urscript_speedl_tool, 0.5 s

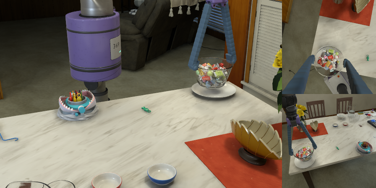R 308 503 1527, 0 100 0, -91 0 -42, 174. Camera 645, -1 39 92, 100 1 0

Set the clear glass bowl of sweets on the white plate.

speedl(in_tool([-0.002, -0.021, 0.015, 0.00, 0.00, 0.00]), a=5)
rq_move(33)
